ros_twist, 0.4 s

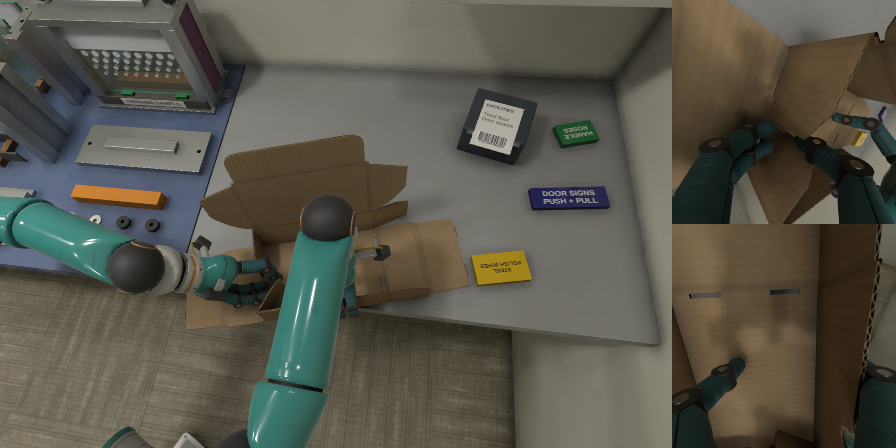R 681 -156 801, -4 -5 -100, -71 -70 7, 84, tips 0 -51 145, 12 50 147, -12 50 147. L 599 -47 811, 45 -41 -79, 74 -32 59, 22, tips 0 20 146, 12 -18 147, -12 -19 147. Base. Camera 544 -319 1505, 29 32 -90, 60 -79 -8

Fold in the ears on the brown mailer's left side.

right_twist: {linear: {x: 0.000, y: 0.000, z: 0.000}, angular: {x: 0.00, y: 0.00, z: 0.00}}
right_gripper: {position: 0.082}
right_thumb: {thumb_x: 0.000, thumb_y: 0.000, thumb_z: 0.000}
right_index: {index_x: 0.000, index_y: 0.000, index_z: 0.000}
right_middle: {middle_x: 0.000, middle_y: 0.000, middle_z: 0.000}
left_twist: {linear: {x: -0.124, y: 0.113, z: 0.021}, angular: {x: 0.53, y: -0.25, z: -0.34}}
left_gripper: {position: 0.058}
left_thumb: {thumb_x: 0.000, thumb_y: 0.008, thumb_z: -0.002}
left_index: {index_x: 0.000, index_y: -0.031, index_z: -0.001}
left_middle: {middle_x: 0.000, middle_y: -0.016, middle_z: -0.002}
cmd_vel: {linear: {x: 0.000, y: 0.000}, angular: {z: 0.000}}
